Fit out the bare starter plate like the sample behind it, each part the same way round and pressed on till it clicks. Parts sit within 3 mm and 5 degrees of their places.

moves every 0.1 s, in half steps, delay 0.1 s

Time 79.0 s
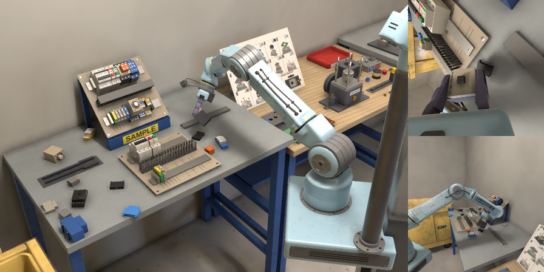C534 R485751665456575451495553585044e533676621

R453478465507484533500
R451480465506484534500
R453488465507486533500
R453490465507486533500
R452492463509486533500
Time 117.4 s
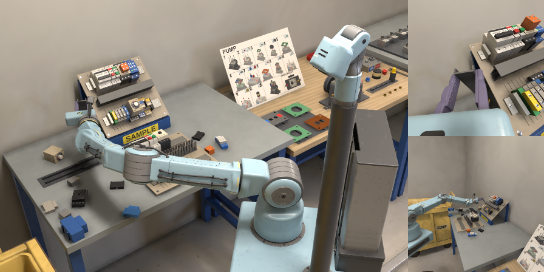C534 R387721643478476595598499522030e450714535

R501498468
R501500468
R503500469
R503500469
R501498468
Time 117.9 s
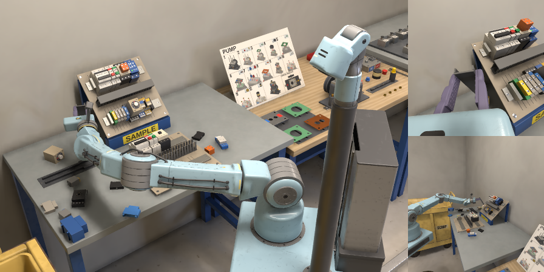C534 R388721635479475595598499522030e450713526

R501498468
R501500470
R503502469
R501500468
R501500468
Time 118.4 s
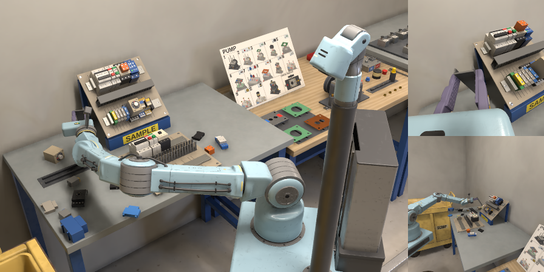C534 R389721626479475594598499522030e450712518

R501500470
R502496473
R501488479
R500476494
R498468506
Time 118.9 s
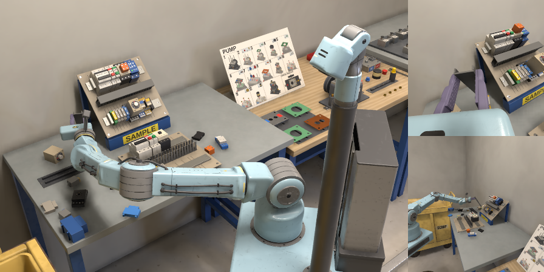C534 R389719619479475595598499522030e451710511

R500478506
R499492502
hold
hold
R507472503497500501500
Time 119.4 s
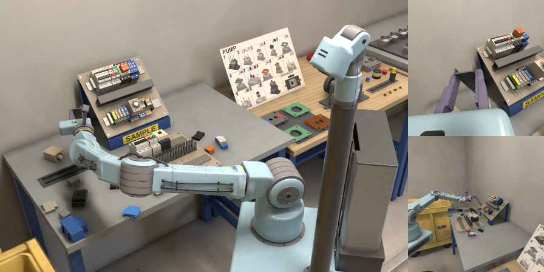C534 R389715620479476595598499522030e451707512

R513442505494498504500
R524416511491498507500
R529412513486496510500
R547426522480494514500
R562446528473494520500
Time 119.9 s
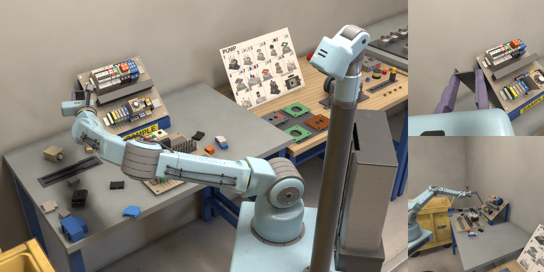C534 R394698623478483596597507524030e455692511

R569478532469494520500
R569500532469496520500
R570510531468498522500
R571512533468498522500
R572512531468500522500
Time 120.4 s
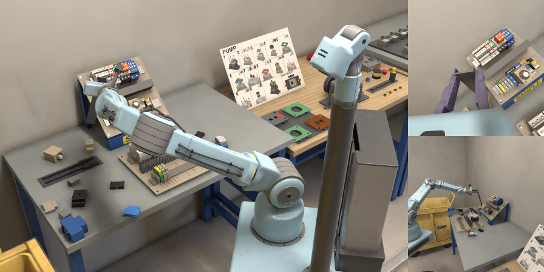C534 R413694632474507596592532522030e464673512

R570512531468500522500
R570512531468500522500
R570510531466502521500
R569510528467504520500
R567512527467504520500
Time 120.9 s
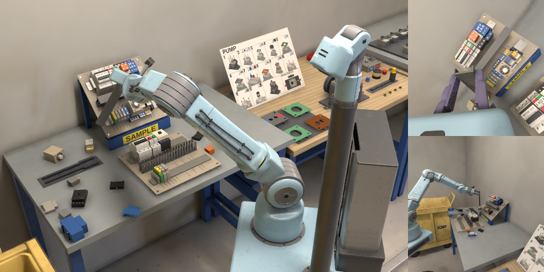C534 R432697641472530591584554508030e480652525

R569510528467504520500
R568508530467506520500
R569510528467506520500
R569512528468508518500
R570510529468510518500e522492527
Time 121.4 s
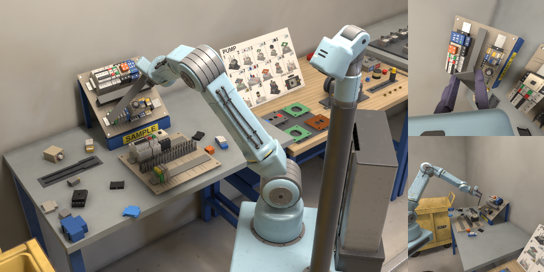C534 R451700649469552580572567485030e496640539

R565510527466510517500
R570508531466510517500
R569508528466512515500
R569508528467512513500
R567510527467512513500
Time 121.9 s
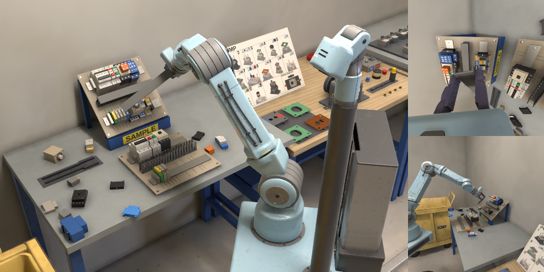C534 R470703657467570563559568456030e501639548

R569510528467514513500
R569508528467514513500
R569508528466514511500
R569508528467514509500
R567508527467516509500
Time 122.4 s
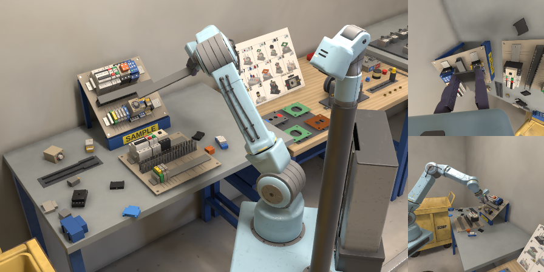C534 R489706665466583543544555429030e506642562

R569506526467516509500
R569506526467516507500
R569508528466516506500
R567508527466516506500
R569508528466518504500
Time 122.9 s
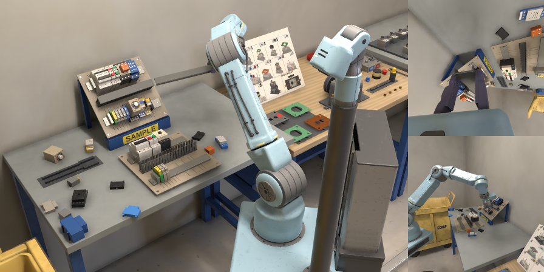C534 R507708672465592521529531409030e514648579

R569512526467518502500
R567524525467516502500
R556548521471514502500
R543572516478512500500
R520586510489506500500
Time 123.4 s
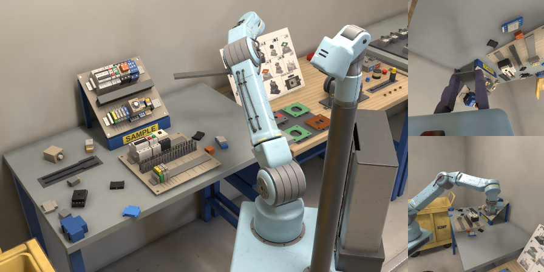C534 R524716679465594499514504401030e527659598

R505590504
R500592500
R500592500
R500590500
R500588500
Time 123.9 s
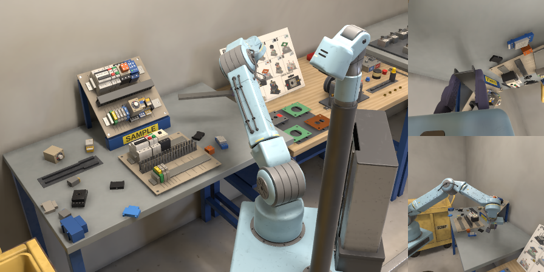C534 R526741680465594497512501401030e524669605

R500588500
R500588500
R500584500
R500574500
R500556500
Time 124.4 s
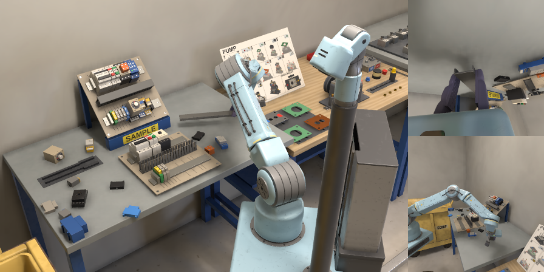C534 R526765680465594496512501401030e521681611

R500538500
R500522500500502500500
R500514500
hold
hold
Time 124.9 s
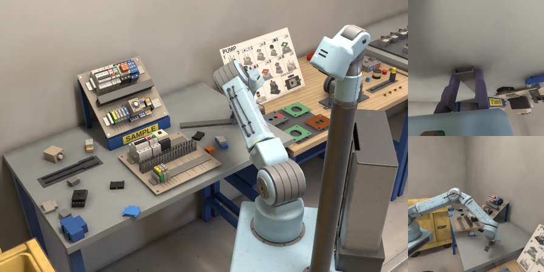C534 R526773680465594497512501401030e520686613

R500502500500500500511
hold
hold
hold
R503490499
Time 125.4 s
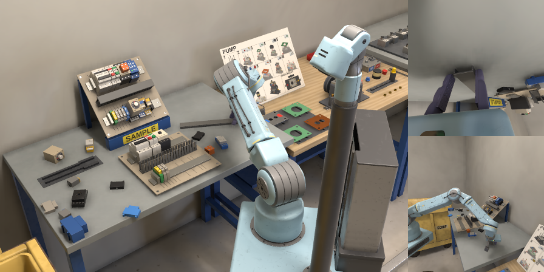C534 R526773680465594497512501401041e520686613

R506466496
R500444483500498500500
R480434462497496501500
R457436443497494501500
R445444430499492502500
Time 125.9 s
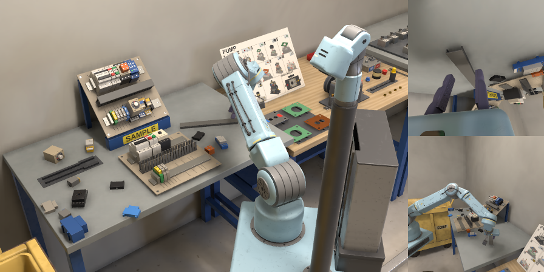C534 R524761674465593496513500401041e519678608

R437454423499490502500
R433462421497490501500
R429472417497490501523
R427486415497492501500
R428496413497492503500
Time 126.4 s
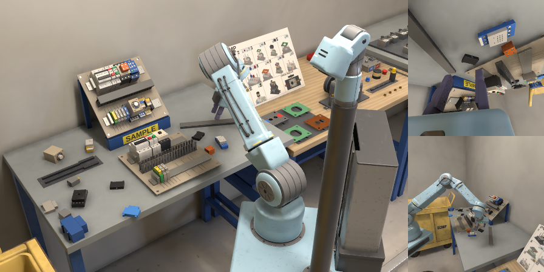C534 R506750653464593492522500402048e508661591

R428502413497490503500
R430502414497490501500
R428504413497490501500
R428504413499490504500
R429504416499490504500
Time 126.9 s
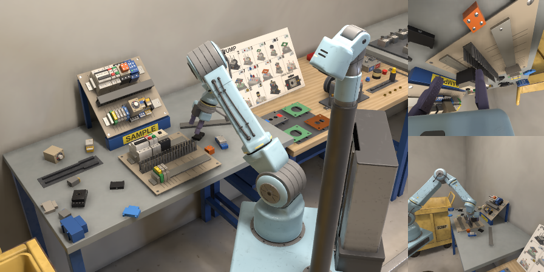C534 R487751629463592487530499405064e500652574

R429502416497492501500
R427504415497492501500
R428504413499490504500
R428504413499490504500
R429502416499492504500e482492446
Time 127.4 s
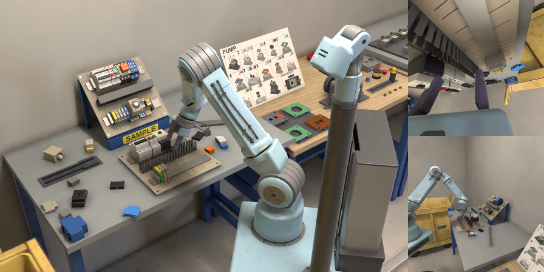C534 R467752605462591482538498408064e495647558

R429502416499492504500
R429502416499490504500
R431502416499490504500
R429504416499492504500
R429504416499492504500
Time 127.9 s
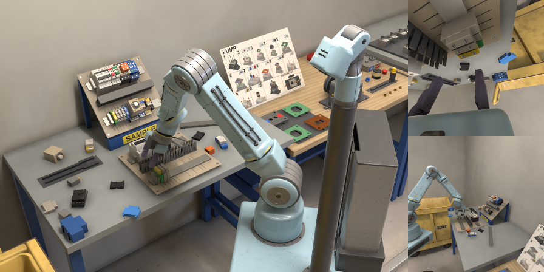C534 R448752581460589478546499411064e491645545

R429504416499490504500
R430504418499492504500
R432506419499492504500
R437510423499492504500
R441512429499492504500e473518464
